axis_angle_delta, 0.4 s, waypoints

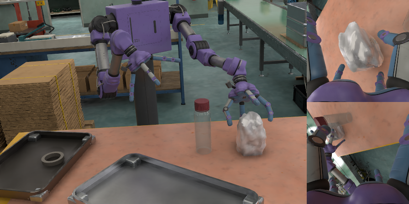R 586 -177 1097, 48 41 -78, -86 40 -32, 195, tips 0 -110 179, 146 0 157, 0 110 179, -146 0 158. L 949 81 961, 68 -27 -68, -38 -93 -1, 155, tips 0 88 179, 143 0 161, 0 -87 179, -133 0 168. Camera 2055 -862 1626, -85 38 -36, 44 90 -9

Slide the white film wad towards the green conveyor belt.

right position: 0.0 0.0 0.0; thumb: 0.0 -0.1 0.0; index: 0.1 0.0 0.0; middle: 0.0 -0.1 0.0; ring: 0.0 0.0 0.0
left position: -0.4 0.2 0.4; gripper: 17.9; thumb: 0.0 1.6 0.0; index: 0.4 0.0 -0.3; middle: 0.0 -1.6 0.0; ring: -1.4 0.0 -1.1
